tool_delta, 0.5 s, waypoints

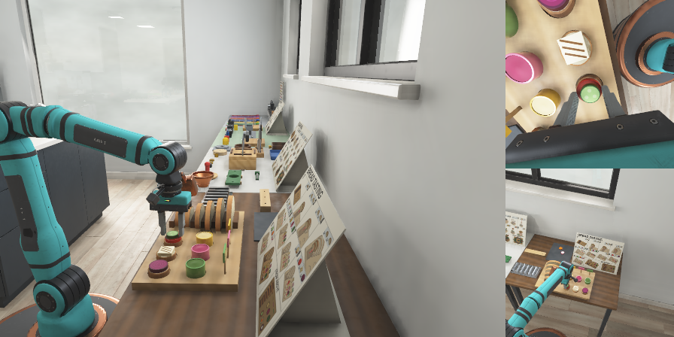R -235 458 919, 0 100 0, -100 0 10, 44. Base. Camera 520, 0 27 96, 100 -1 0

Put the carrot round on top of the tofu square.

R475457440500500505500 B500500500
